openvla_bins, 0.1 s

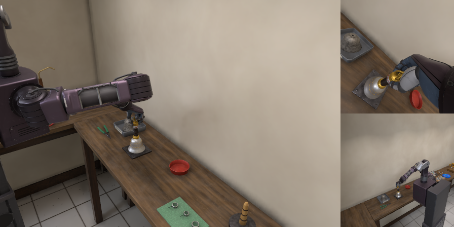R -165 44 1250, -2 89 46, 77 -28 57, 21, tips 12 23 104, 20 56 105, 4 55 105, -8 33 50, -18 33 45. Base. Camera 768, 1 -89 -46

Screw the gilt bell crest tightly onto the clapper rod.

128 128 128 127 165 147 18 128 128 128 128 128 128 128 128 128 128 128 128 128 129 127 128 128 128
